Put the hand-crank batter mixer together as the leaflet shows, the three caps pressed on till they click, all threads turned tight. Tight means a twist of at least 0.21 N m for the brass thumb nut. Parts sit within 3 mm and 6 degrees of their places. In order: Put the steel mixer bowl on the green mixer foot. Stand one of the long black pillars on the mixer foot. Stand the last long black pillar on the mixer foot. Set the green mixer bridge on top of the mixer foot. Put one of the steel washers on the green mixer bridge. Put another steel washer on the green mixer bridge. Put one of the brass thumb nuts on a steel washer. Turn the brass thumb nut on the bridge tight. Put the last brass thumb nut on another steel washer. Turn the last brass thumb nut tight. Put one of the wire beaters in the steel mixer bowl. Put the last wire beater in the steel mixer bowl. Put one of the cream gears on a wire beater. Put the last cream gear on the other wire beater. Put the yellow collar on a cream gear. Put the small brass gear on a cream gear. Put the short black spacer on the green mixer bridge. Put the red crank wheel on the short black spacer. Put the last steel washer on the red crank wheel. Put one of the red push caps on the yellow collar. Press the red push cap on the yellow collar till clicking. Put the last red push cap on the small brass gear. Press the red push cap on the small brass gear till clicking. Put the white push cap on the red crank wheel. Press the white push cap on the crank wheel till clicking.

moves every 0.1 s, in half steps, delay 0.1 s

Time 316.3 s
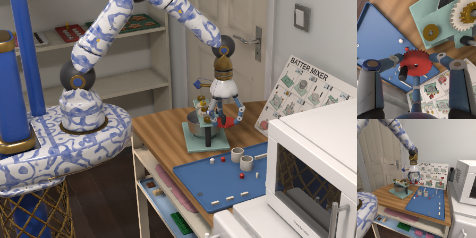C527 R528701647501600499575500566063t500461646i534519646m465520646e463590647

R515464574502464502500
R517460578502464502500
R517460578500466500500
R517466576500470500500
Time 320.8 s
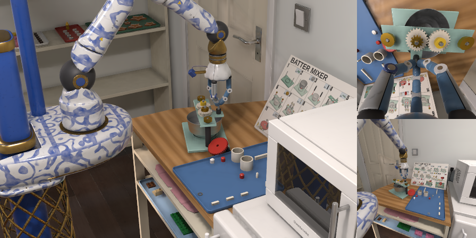C527 R524699674500600500539500592001t500491647i508505647m494504647e460590656

R500482500500502500500t500502500i498499499m502499499
R498476496502512498500t500497500i502501500m499501500
R499474490504528496500t500482501i516509501m485509501
R498480480504546496500t500469500i530517500m473515500
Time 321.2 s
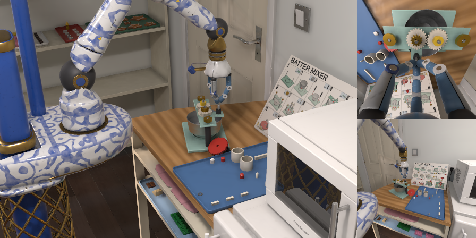C527 R524695674501600501545499589003t500490647i508505647m493504648e459588655

R497488472506560497500t500469499i532519499m468518499
R495496467511570495500t500475498m475514498
R495500463513576495500
R495502465512578497500
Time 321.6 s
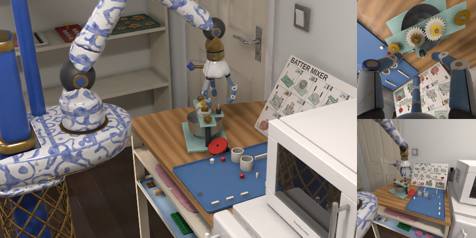C527 R524693668505600506579493561075t500454647i540523647m461522647e455585654

R497504470512578499500
R497504472514578499500m499501500
R495506471516578500500
R497506472518578500500
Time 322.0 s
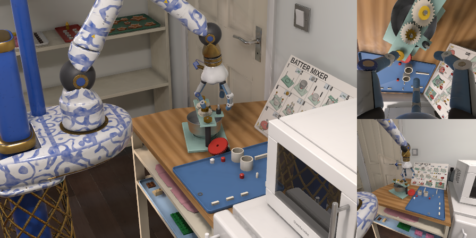C527 R523694662510599511599489508082t500451646i543525647m457524646e452584652

R497506472518576502500
R497508474520576504500
R497510474520576504500
R496512476520576506500
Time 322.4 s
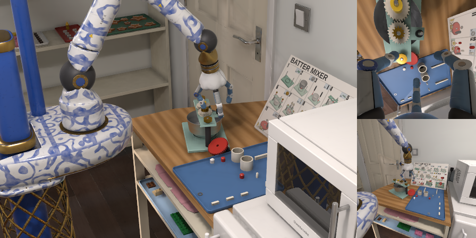C527 R523696656516597517588494452083t500451646i543525647m457525646e451583650

R494512475522576506500
R496514476524574506500
R496516476525574508500
R496520478525574510500
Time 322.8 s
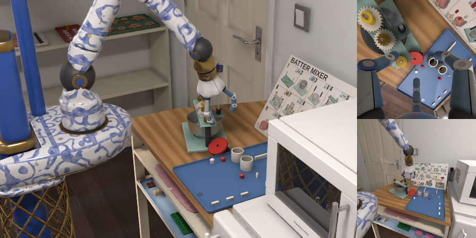C527 R522699651522595522550509414083t500451646i543525647m457525646e451582648

R498524480527574511500
R498528484527572513500
R497530486529572513500
R497534488529570513500
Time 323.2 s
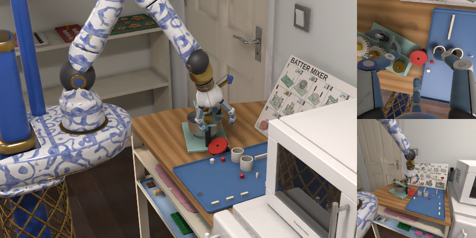C527 R522704648526592528498529404083t500451646i543525647m457525646e454584646

R497536492527564513500
R498542496519548510500e533522495
R498548498512526505500e536526497
R498544500e533524495
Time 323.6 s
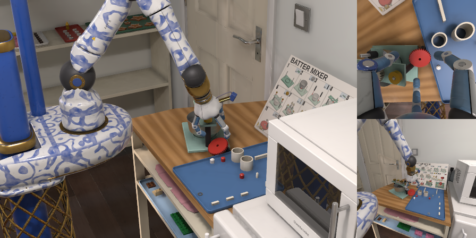C527 R522712646531590531458542420083t500451646i543525647m457525646e460587643

R500530500e523518494
R500516500500500500500e513510495
hold
hold
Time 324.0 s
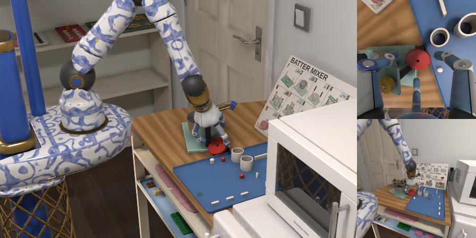C527 R522718646531590532456543421083t500451646i543525647m457525646e465591642

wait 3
R500502500
R502506502
R502510504498502500500
R502512504498504502500
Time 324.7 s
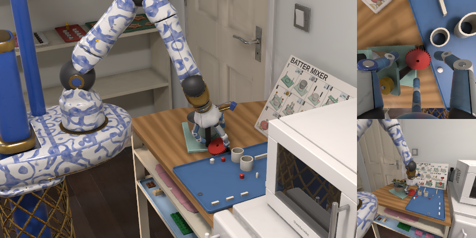C527 R522718646531590532457543421083t500451646i543525647m457525646e466592642

R502514504498504502500
R504516504498504502500
R504516504
R502516504498504500500
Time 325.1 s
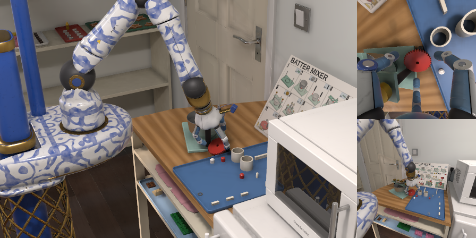C527 R523722647531590530454542422083t500451646i543525647m457525646e468593643

R502514504
R500516502
R500516502
R500516502
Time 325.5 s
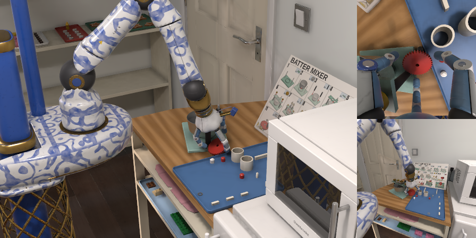C527 R523725648531591529452541422083t500451646i543525647m457525646e470595644

R502512502
R500510500
R500508500
R502508502
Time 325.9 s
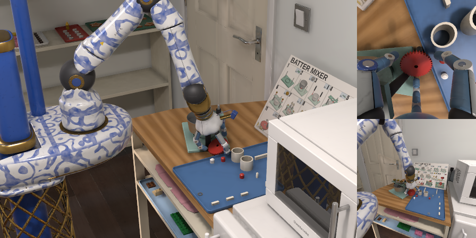C527 R523727648531591529452541422082t500451646i543525647m458523646e471597643

hold
Rm498504502
R504504502500500498500m497504502
Rm497505503
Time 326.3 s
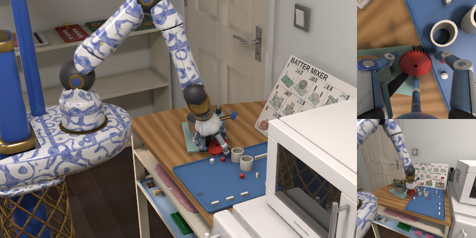C527 R522728648530591529452541422081t500451646i543525647m459522645e472597643

Rm496506503
hold
R506506503m495507502
Rm494508502
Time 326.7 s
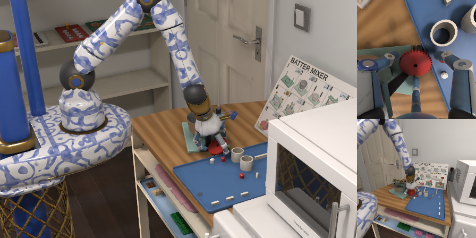C527 R522728648530591529452541422080t500451646i543525647m459522646e472597643

R506506503t500498500i502501500m492509501
R504502498501502494500m491510501
R505498494m490511501
R505500492m490512501
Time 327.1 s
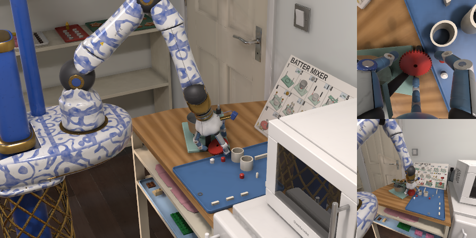C527 R523727648530591529452541422083t500449646i544526647m458522646e472597643

R507502493m496504500
R506502497m503496499
R504502500m505494499
R504504502500500498500
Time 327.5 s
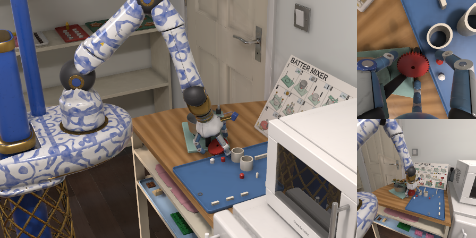C527 R524728646532590529452542423091t500449646i544526647m451531647e472598642

hold
R502502500m501499500
hold
hold
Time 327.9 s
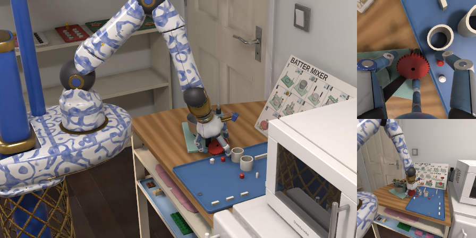C527 R524729647533590529453542423087t500449646i544526647m455527647e473598642

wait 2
Rt500505500i496497500m504497500
hold
Rt500505500m504497500
Rt500505500i496498500m504498500
Rt500505500i496498500m504498500
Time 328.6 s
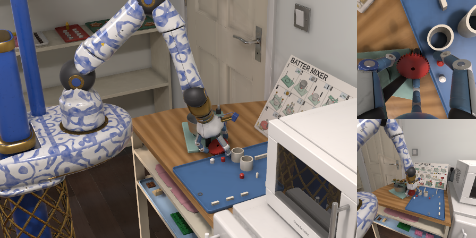C527 R524729647533590529453542423079t500453646i541523647m458524647e473598642

Rt500505500i496498500m504498500
Rt500499500i496497500m499500500
Ri495497500m499500500
hold
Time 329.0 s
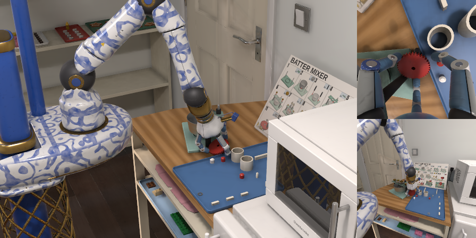C527 R524729647533590529453542423072t500456647i537521647m460524647e473598642

Ri495497500
Ri495497500
Ri495497500
Ri495497500
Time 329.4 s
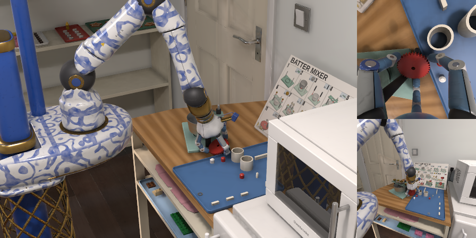C527 R524729647533590529453542423069t500455647i531518647m459524647e473598642

Ri495497500
Ri495497500
Rt500502500i497499499m502499500
Rt500507499i493496497m508495499
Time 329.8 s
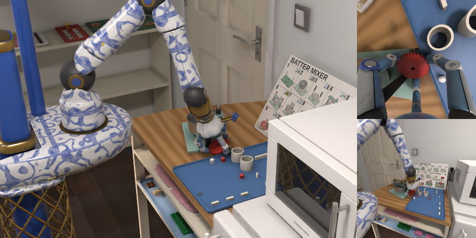C527 R524729647533590529453542423066t500455647i527515647m459524647e473598642

Rt500511498i488493494m514492497
Rt500512498i486492494m516491497
Ri487493495
hold
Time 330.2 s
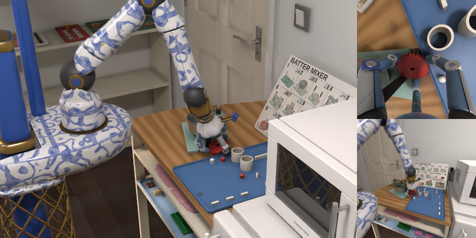C527 R524729647533590529453542423062t500456646i525514646m460523646e473598642

hold
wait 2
R502494498
R506488497
R515482495
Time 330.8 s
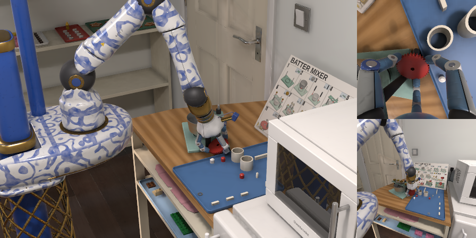C527 R525728646533590529453542423062t500457646i525514646m461523646e473598642

R521476494
R523472492i487495496m514490497
R525472490
R525474490
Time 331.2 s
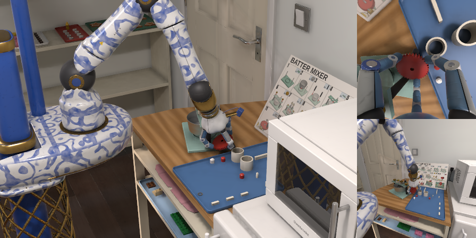C527 R529723645533590529453542423061t500457646i524512646m460524646e471597643

R525474490i488497496
R523474488496496504500
R524476484493490507500
R522480478489484511500
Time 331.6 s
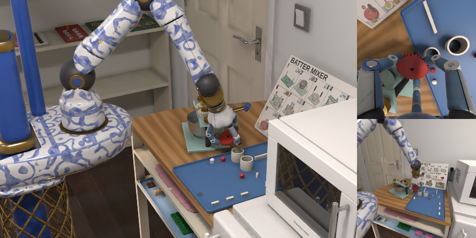C527 R534718643531591528454540421061t500458646i524513646m460524646e470596644

R521484472489482513500
R517486469489482513500i488498496
R515488467487482513500
R513490467487482515500
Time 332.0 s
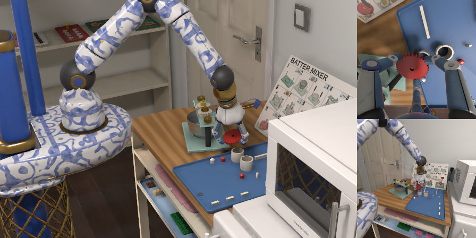C527 R537715637519595524461530413061t500458646i524513646m460524646e472598648

R513490467487482515500
R511490467487482515500
R513488467487482515500
R513488467489480515500
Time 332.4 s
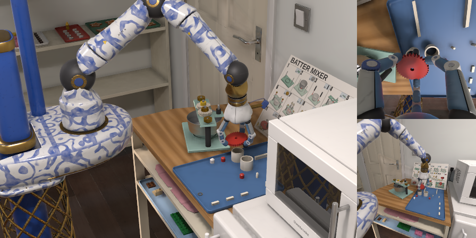C527 R539713630506598517471518406061t500458646i524513646m460524646e476603650

R513490467489480513500
R513494467489482513500
R513498469489484513500
R510506475491488509500
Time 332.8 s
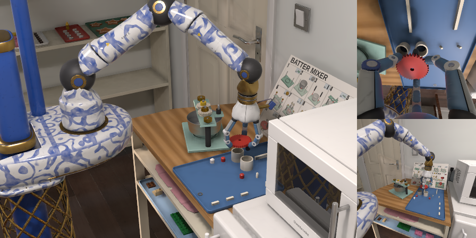C527 R542711623494599509483508402061t500458646i524513646m460524646e481609649

R506512484i488499497m515489497
R501514494
R502510498
hold
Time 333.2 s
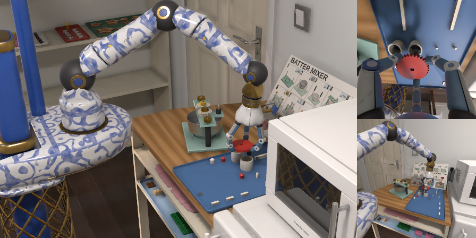C527 R543714620491599506487504401061t500458646i523514646m459523646e484614648

R500500500
hold
hold
R500500500
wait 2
R500504500
R500508500
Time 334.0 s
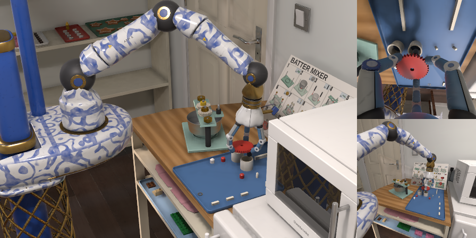C527 R543714620491599506487504401061t500458646i523514646m459523646e484614648

R502514500
R502520500
R500524500
R500524500i490498497m516491497
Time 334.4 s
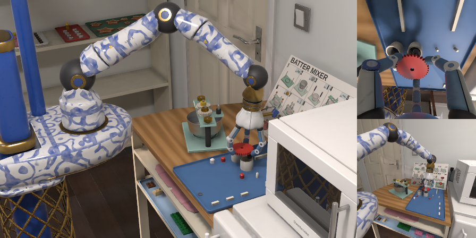C527 R543717620491599506487504401061t500458646i523514646m459523646e485616648

R500524500
R500526500
R500522500
R500518500
